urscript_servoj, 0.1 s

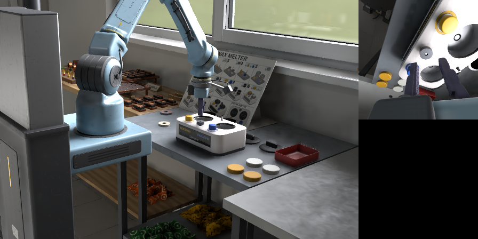R joints -27 40 -55 137 54 42 135, 392 -95 134, 1 1 -100, 73 68 1, 34. Torso joints 511. Base. Camera -598 -1191 556, 61 74 -29, 78 -63 2
servoj([-0.4699, 0.6966, -0.9631, 2.3911, 0.9487, 0.7345, 2.3561])
rq_move(134)
set_torso([0.511])
set_base([0.000, 0.000, 0.0000])

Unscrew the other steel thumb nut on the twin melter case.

servoj([-0.4612, 0.7127, -0.9441, 2.3916, 0.9777, 0.7220, 2.3393])
rq_move(132)
